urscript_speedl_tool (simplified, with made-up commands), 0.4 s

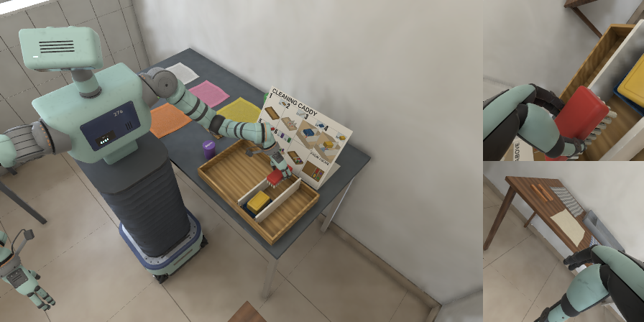R -564 855 212, 0 100 0, 69 0 -72, 81, tips 13 -10 103, 18 89 104, 3 90 105. L 155 925 674, 12 99 12, -69 0 72, 42, tips 13 -12 105, 18 -66 105, 3 -66 105. Base. Camera 1858, 0 78 62, 100 0 0

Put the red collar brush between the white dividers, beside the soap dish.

right: speedl(in_tool([0.000, 0.000, 0.000, 0.00, 0.00, 0.00]), a=5)
right: rq_move(0)
right: set_thumb([0.000, 0.000, 0.000])
right: set_index([0.000, 0.000, 0.000])
right: set_middle([0.000, 0.000, 0.000])
left: speedl(in_tool([0.000, -0.013, 0.060, 0.00, -0.01, 0.03]), a=5)
left: rq_move(169)
left: set_thumb([0.000, 0.000, 0.000])
left: set_index([0.000, 0.000, 0.000])
left: set_middle([0.000, 0.000, 0.000])
set_base([0.000, 0.000, 0.000])
